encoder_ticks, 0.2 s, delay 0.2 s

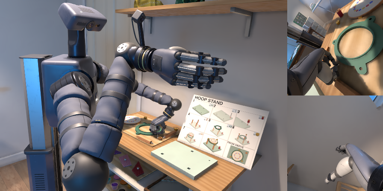R joints 34 66 14 142 14 -108 135, 427 -470 555, 99 -13 0, -13 -99 -7, 96, tips 15 -12 123, 21 106 124, 4 106 125, -13 107 122, -28 104 102. L joints 61 41 -79 75 96 -105 -151, 455 268 18, 0 -13 -99, 100 -5 1, 0, tips 17 -36 106, 19 -53 107, 7 -45 65, -10 -42 58, -21 -41 53. Torso joints 716. Base. Camera 227 -932 600, 11 96 -26, 99 -10 4
2431,2796,2210,3658,2212,818,3585,96,15,-12,123,21,106,124,4,106,125,-13,107,122,-28,104,102,2743,2517,1147,2906,3137,856,330,0,17,-36,106,19,-53,107,7,-45,65,-10,-42,58,-21,-41,53,716,0,0,2048

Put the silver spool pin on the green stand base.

2431,2796,2210,3659,2212,818,3586,96,15,-12,123,21,106,124,4,106,125,-13,107,122,-28,104,102,2749,2522,1151,2916,3142,847,337,0,18,-39,104,19,-50,106,7,-45,65,-10,-42,57,-21,-41,53,716,0,0,2048
